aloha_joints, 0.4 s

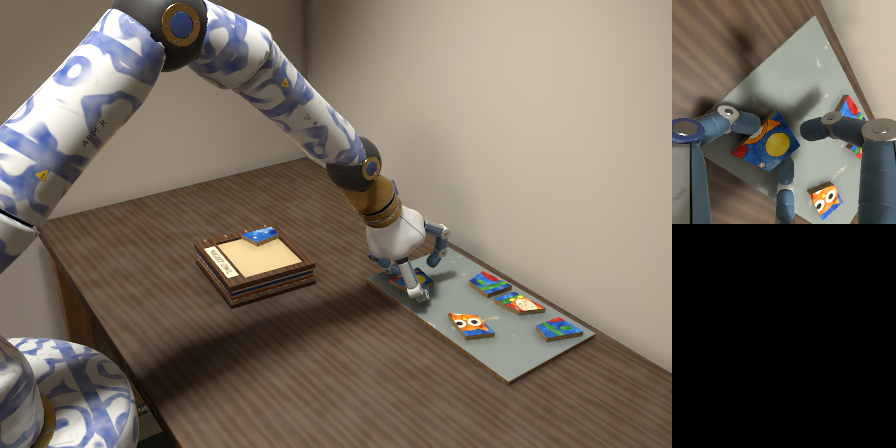R joints -13 46 -10 91 0 13 76, 700 47 23, 51 -5 -86, 32 -92 24, 45, tips 0 -33 134, 22 13 130, -27 18 133. Torso joints 532. Base. Camera 67 -632 596, 50 73 -46, 83 -56 1
[-0.235, 0.810, -0.172, 1.588, 0.006, 0.223, 1.319, 0.32, 0.000, -0.033, 0.134, 0.022, 0.013, 0.130, -0.027, 0.018, 0.133, 0.532, 0.000, 0.000, 0.000]

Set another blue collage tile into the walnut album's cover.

[-0.234, 0.812, -0.171, 1.584, 0.006, 0.227, 1.319, 0.42, 0.000, -0.040, 0.142, 0.031, 0.018, 0.138, -0.033, 0.020, 0.140, 0.532, 0.000, 0.000, 0.000]
